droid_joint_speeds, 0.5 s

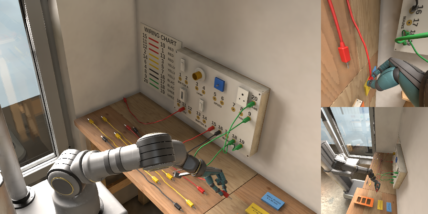R joints 54 61 49 114 39 -62 -111, 520 -177 47, 2 -72 -69, 100 3 0, 0, tips 13 30 105, 13 49 106, 6 37 55. Torso joints 574. Base. Camera -183 -690 993, 52 64 -57, 77 -63 0

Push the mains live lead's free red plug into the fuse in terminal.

[-0.15, -0.12, 0.26, 0.55, 0.25, -0.54, 0.27, 1.00, 0.003, 0.020, -0.011, 0.005, -0.019, -0.011, 0.000, 0.002, -0.004, 0.001, 0.000, 0.000, 0.000]
